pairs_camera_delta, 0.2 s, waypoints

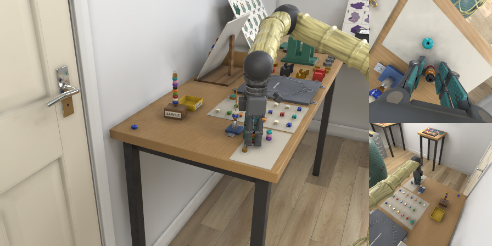R 212 44 1168, 1 90 44, -7 44 -90, 34. Base. Camera 569, -1 -90 -43

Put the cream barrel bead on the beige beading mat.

position x=+0 y=-20 z=-9 | base forward=+0 left=+0 turn_left=+0.0
